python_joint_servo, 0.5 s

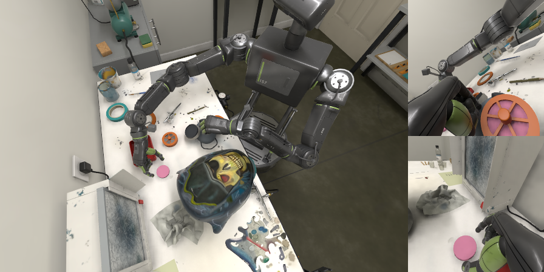R joints 81 35 -68 46 100 -59 4, 685 -239 42, -8 49 -87, 99 15 -1, 43, tips 15 7 124, 15 86 125, 6 44 74, -10 40 66, -21 39 60. L joints 52 11 -53 107 55 -55 1, 428 -160 70, 16 -50 -85, -25 81 -53, 0, tips 21 -44 81, 17 -51 125, 6 -43 74, -10 -41 66, -22 -39 59. Torso joints 234. Base. Camera 757 101 786, -36 -30 -88, -56 83 -5
right.servo_j([1.412, 0.614, -1.186, 0.807, 1.749, -1.034, 0.078])
right.gripper.move(0.043)
right.move_thumb(0.015, 0.007, 0.124)
right.move_index(0.015, 0.086, 0.125)
right.move_middle(0.006, 0.044, 0.074)
right.move_ring(-0.010, 0.040, 0.066)
right.move_little(-0.021, 0.039, 0.060)
left.servo_j([0.914, 0.189, -0.919, 1.870, 0.968, -0.951, 0.017])
left.gripper.move(0.000)
left.move_thumb(0.021, -0.044, 0.081)
left.move_index(0.017, -0.051, 0.125)
left.move_middle(0.006, -0.043, 0.074)
left.move_ring(-0.010, -0.041, 0.066)
left.move_little(-0.022, -0.039, 0.059)
torso.move(0.234)
base.move(0.000, 0.000, 0.000)

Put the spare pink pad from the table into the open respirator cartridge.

right.servo_j([1.348, 0.606, -1.189, 0.857, 1.722, -0.962, 0.116])
right.gripper.move(0.036)
right.move_thumb(0.015, 0.012, 0.124)
right.move_index(0.015, 0.080, 0.125)
right.move_middle(0.006, 0.044, 0.075)
right.move_ring(-0.010, 0.040, 0.067)
right.move_little(-0.021, 0.039, 0.059)
left.servo_j([0.906, 0.188, -0.931, 1.855, 0.963, -0.951, 0.009])
left.move_thumb(0.021, -0.045, 0.081)
left.move_index(0.015, -0.053, 0.125)
left.move_middle(0.006, -0.043, 0.075)
